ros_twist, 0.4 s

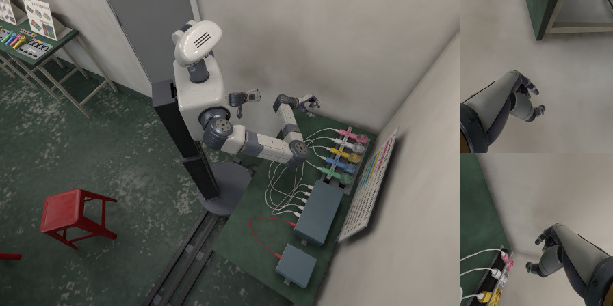R 600 -2 180, 68 -51 -53, 65 76 10, 30, tips 15 15 124, 15 78 125, 7 43 74, -10 41 66, -21 39 59. L 330 291 76, 17 75 -64, -97 23 0, 16, tips 16 -25 124, 15 -68 125, 7 -44 74, -10 -40 66, -22 -40 59. Base. Camera 92 -748 1214, 0 51 -86, 97 -20 -11

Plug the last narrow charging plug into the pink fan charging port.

right_twist: {linear: {x: 0.002, y: -0.003, z: -0.016}, angular: {x: 0.00, y: 0.00, z: 0.00}}
right_gripper: {position: 0.031}
right_thumb: {thumb_x: 0.000, thumb_y: 0.000, thumb_z: 0.000}
right_index: {index_x: 0.000, index_y: 0.000, index_z: 0.000}
right_middle: {middle_x: 0.000, middle_y: 0.000, middle_z: 0.000}
right_ring: {ring_x: 0.000, ring_y: 0.000, ring_z: 0.000}
right_little: {little_x: 0.000, little_y: 0.000, little_z: 0.000}
left_twist: {linear: {x: 0.000, y: 0.000, z: 0.000}, angular: {x: 0.00, y: 0.00, z: 0.00}}
left_gripper: {position: 0.015}
left_thumb: {thumb_x: 0.000, thumb_y: 0.000, thumb_z: 0.000}
left_index: {index_x: 0.000, index_y: 0.000, index_z: 0.000}
left_middle: {middle_x: 0.000, middle_y: 0.000, middle_z: 0.000}
left_ring: {ring_x: 0.000, ring_y: 0.000, ring_z: 0.000}
left_little: {little_x: 0.000, little_y: 0.000, little_z: 0.000}
cmd_vel: {linear: {x: 0.000, y: 0.000}, angular: {z: 0.000}}
